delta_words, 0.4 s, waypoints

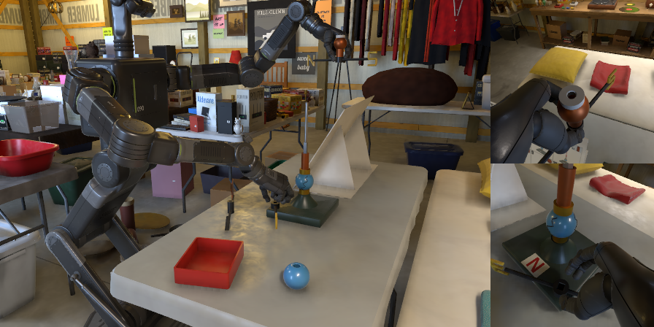R 89 445 1153, 4 90 44, 100 0 -8, 32, tips 14 24 124, 24 70 125, 6 70 125, -10 42 57, -22 41 52. L 315 24 1360, 9 85 -52, -99 0 -17, 21, tips 15 -28 124, 23 -63 125, 7 -65 125, -10 -43 56, -22 -42 51. Base. Camera 510, 0 27 96, 100 1 0

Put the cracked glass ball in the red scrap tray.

R right 32 up 63 near 7 tipaway 0 open 38t500481500i499519500m500519500r500498508l501498506 L left 1 up 1 ccw 1 close 15t502480493i499510497m499511496r500501500l501500500 B500500500
